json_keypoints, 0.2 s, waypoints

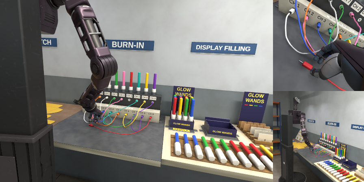R 281 -177 35, 8 18 -98, 90 -43 0, 20, tips 13 23 104, 20 55 105, 5 56 105, -8 34 56, -18 33 50. Base. Camera -577 -445 421, 98 1 -20, 2 -100 5
{"arm": {"points": [271.2, -198.2, 152.5, 263.2, -168.5, 34.9, 298.9, -185.5, 34.8], "thumb": [12.7, 23.3, 104.5], "index": [19.8, 55.3, 105.4], "middle": [5.0, 55.6, 105.1], "ring": [-8.2, 34.0, 55.9], "little": [-17.6, 33.1, 50.1]}, "base": [0.0, 0.0, 0.000]}

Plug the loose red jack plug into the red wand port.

{"arm": {"points": [277.3, -187.4, 131.1, 269.2, -157.9, 13.4, 304.9, -174.9, 13.3], "thumb": [12.6, 23.1, 104.3], "index": [19.7, 56.0, 105.3], "middle": [5.0, 56.7, 105.2], "ring": [-8.2, 33.1, 54.2], "little": [-17.4, 33.1, 50.2]}, "base": [0.1, 0.0, 0.000]}
